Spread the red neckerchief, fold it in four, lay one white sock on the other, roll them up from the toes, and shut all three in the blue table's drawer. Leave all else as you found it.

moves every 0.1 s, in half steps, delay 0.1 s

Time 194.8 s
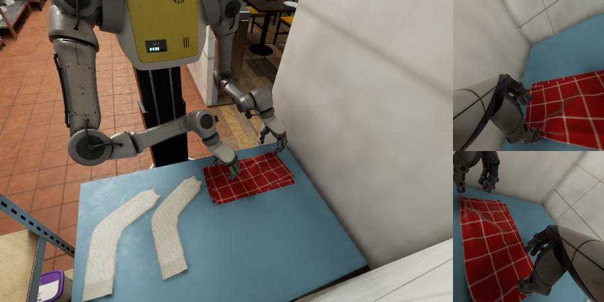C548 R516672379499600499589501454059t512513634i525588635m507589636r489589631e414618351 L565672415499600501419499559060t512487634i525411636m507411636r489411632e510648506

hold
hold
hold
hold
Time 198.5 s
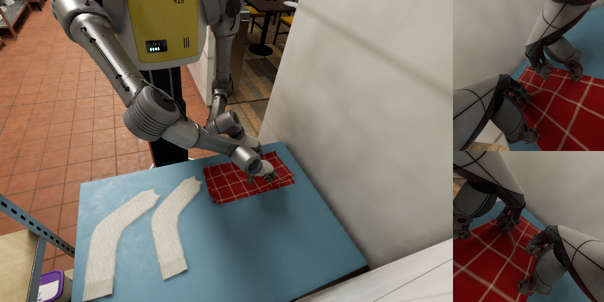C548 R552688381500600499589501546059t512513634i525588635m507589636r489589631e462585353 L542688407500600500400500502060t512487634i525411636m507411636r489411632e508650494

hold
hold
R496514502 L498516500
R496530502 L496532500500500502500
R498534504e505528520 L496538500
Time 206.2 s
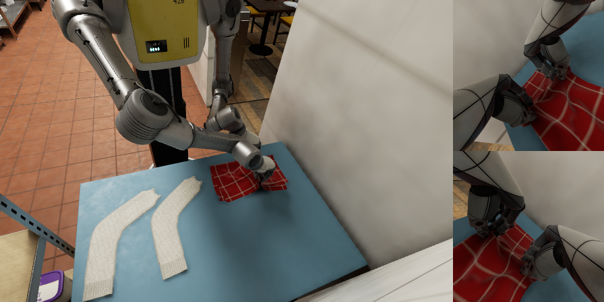C548 R552677381501600500589500546000t517539635i524556635m507554637r489551632e458583348 L542677406499600500400500502000t517456635i525437635m506443637r489446632e508650492

R498458502t502519493 L498460500t502482493e505502480
Rt502519493i498491497 L498486500t502482493
Rt502519493 Lt502482494m500509496
Rt502519493 Lt502482494
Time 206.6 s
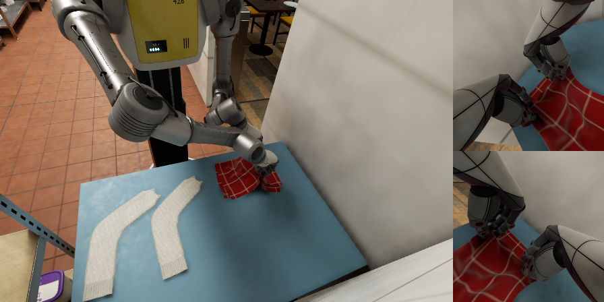C548 R552674381500600500589500546000t517539635i525555635m507554636r489551632e458579347 L542674406499600500400499502000t518455635i525436635m506443637r489446632e509651490

Rt502520493 Lt502482494
Rt502520493 Lt502482493
R494484494500508500500t502520493 L502484494500506500500t502483493
R493460480500518500500t502520493 L511462483500518500500t502483493
R490440467500526500500t502520493 L518440471500528500500t502483493
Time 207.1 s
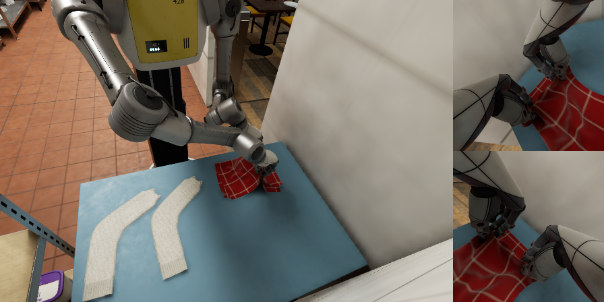C548 R552670380500600500591500541000t517539635i524555635m507554636r489551632e455579345 L543670405499600500400499507000t518455635i525436635m506442638r489446632e511651488

R487428461500532500500t502520493 L522426464500534498500t502482493
R487422457500536500500t502520493 L523420462500538498500t502482493e567490459
R487422457500536500500t502520493 L523420462500538500500t502482494e571486457
R489430455500536500500t502520493 L523428456498538500500t502482494e567484453
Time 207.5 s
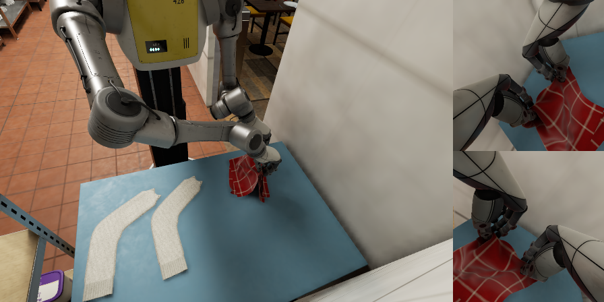C548 R550657372500600500598500521000t517539635i524555635m507554636r489551632e445577338 L547657398500600501404500529000t518455635i525436635m506442638r489446632e524649481

R491442451500536498500t502520493 L525440450498538500500t502482493
R490456449498538496500t502520493 L524454446496538498500t502483493
R491470453496538494500t502520493 L522466444494538496500t502483493
R493480458496536494500t502520493 L520478440492538497500t502483493
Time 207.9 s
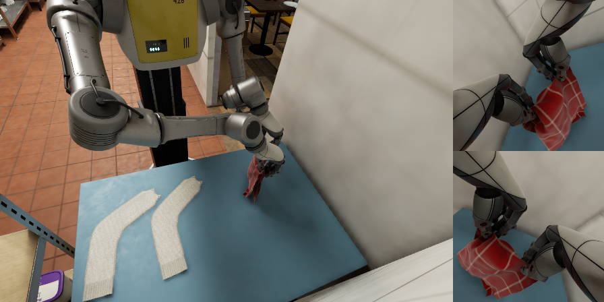C548 R549646361502600499600498495000t517539635i524555635m507554636r489551632e439578335 L553646387500600499416501554000t518455635i525436635m506442638r489446632e535645473

R493486456495536492500t502520493 L519486434490538497500t502483493
R493490454495538492500t502520493e488522503 L521490432490536497500t502483493
R495492452493538492500t502520493 L521492430490536495500t502483494
R495494450493536492500t502520493 L521492430490536495500t502482494e553474482
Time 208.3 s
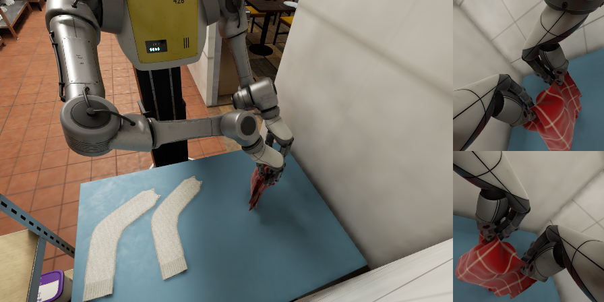C548 R548643350507600495594492466000t517539635i524555635m507554636r489551632e436582336 L558643371502600493436507577000t518455635i525436635m506442638r489446632e544641469

R495496452493538492500t502520493 L523494430490538497500t502482494
R495494452494538494500t502520493 L523494430490538497500t502483493
R495494452494538494500t502520493 L523494430490536497500t502483493i499508498
R495494450493536492500t502520493 L521494432490536497500t502483493
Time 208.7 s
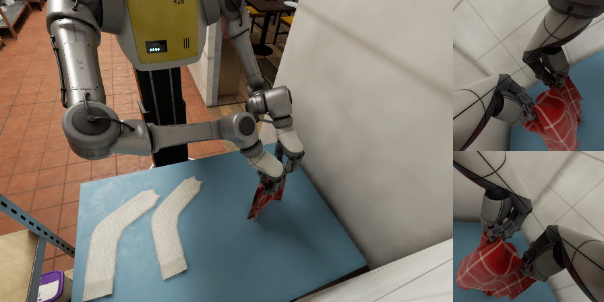C548 R547642341509599490583487445000t517539635i524555635m507554636r489551632e435587337 L563642358503599488456512589000t518455635i525436635m506442638r489446632e555635464

R493494452495536492500t502520493e511516511 L521494432490536497500t502483493
R493494452495538492500t502520493e515510511 L521492430490536497500t502483493
R495492452493538492500t502520493 L523492430490538497500t502483493
R495496456493538492500t502520493 L520496436490538497500t502482493
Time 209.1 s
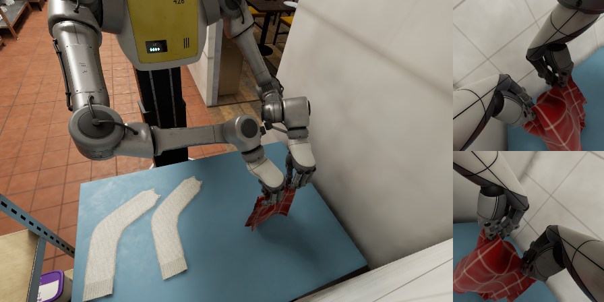C548 R547641330511598485564481426000t517539635i524555635m507554637r489551632e437590339 L567641343501598482481518596000t518455635i525437635m506442638r489446632e564627458

R494500466494536494500t502520493 L518502445490536497500t502482493
R487518491494528494500t502520493 L508518473490528497500t502482493
R479538519494516494500t502520493 L495538510490516499500t502483493
R471552548494508496500t502520493e493542521 L479554546t502483493
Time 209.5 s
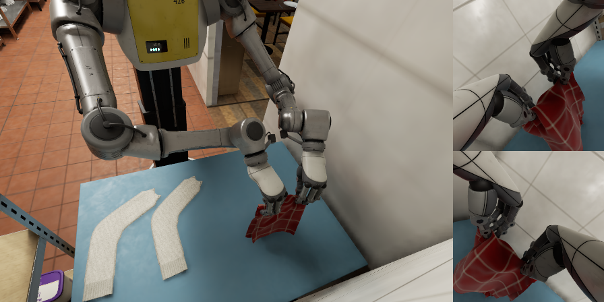C548 R545645325512597478544475414000t517539635i524555635m507554637r489551632e439596343 L570645335498597475505525597000t518455634i525437635m506442638r489446632e568623457

R469550566t502520493e493538521 L471552566t502482493
R469546576500500502500t502520493e493538521 L467546576500500500500t502482494
R470540580504500504500t502520493e493536521 L467540578504500500500t502483494
R470538580506500504500t502520493e494536523 L469538578506500500500t502483493
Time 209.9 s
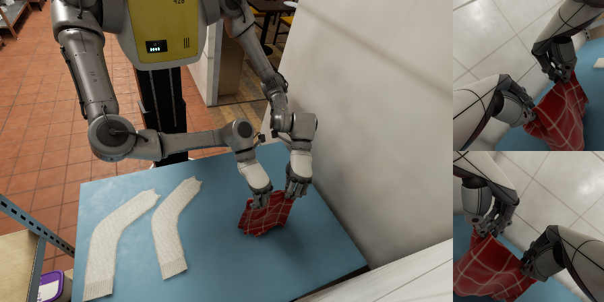C548 R539653338512597477543474414000t517539635i524555635m507554637r489551632e437604347 L565653347498597474505526596000t518455635i525437635m506442638r489446632e564630472

R469536578506500504500t502520493e494534524 L469536578508500499500t502483493
R469540578508500503500t502520493e494536524 L467542578510502499500t502483493
R469546578512500505500t502520493e496536526 L465546577514502499500t502483493
R469552576515500509500t502520493e494536528 L467552574516500499500t502483493
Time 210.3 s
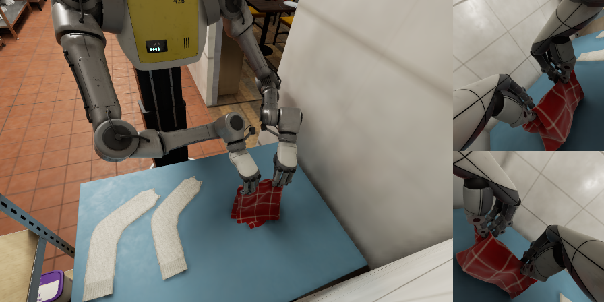C548 R533662354510598482544479412000t517539635i524555635m507554637r489551632e435612352 L559662364499598480506521598000t518455634i525437635m506442638r489446632e560633486

R471556572517500509500t502520493e494536530 L469556572520500501500t502483494
R471560572519500509500t502519493e494536532 L471562572522500500500t502483494
R471562572519500509500t502519493e494536532 L469562570522500498500t502482494
R471560570519500511500t502519493e494534532 L469560570520500499500t502482493
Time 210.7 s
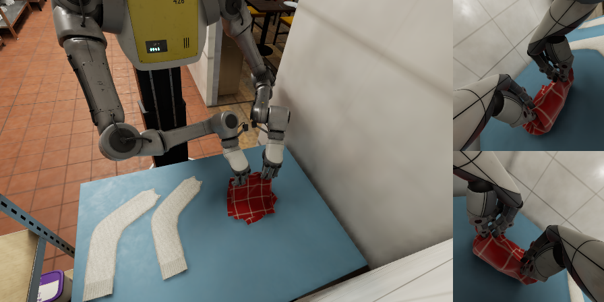C548 R527676372503600495545495411000t517539635i524555635m507554637r489551632e434619359 L553676381499600495505505600000t518455635i525437635m506442638r489446632e556634496

R471556572519500509500t502519493e494532534 L469556570520500499500t502483493
R473546570515500507500t502519493 L473546568516500499500t502483493
R474538564508500503500t502519493 L472538564510500499500t502483493
R474532562504498502500t502519493 L472532564506502500500t502482493
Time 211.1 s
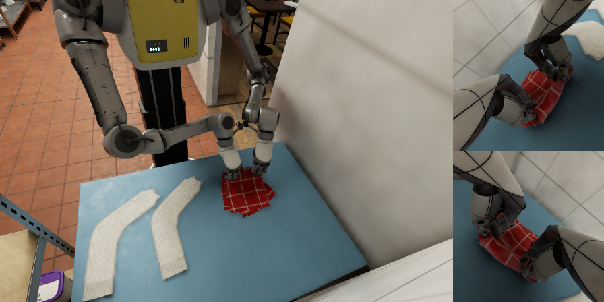C548 R522686386498600505544506411000t517539635i524555635m507554637r489551632e432626366 L547686396500600505505495600000t518455635i525437635m506442638r489446632e551635505

R472528564504498502500t502519493e496524528 L472528564506502500500t502482494
R474524562504500502500t502519493e498520528 L474524562t502483494
R478522556t502519493e500518528 L478522556504500500500t502483493
R485514539502500502500t502519493 L485514537t502483493r500501499
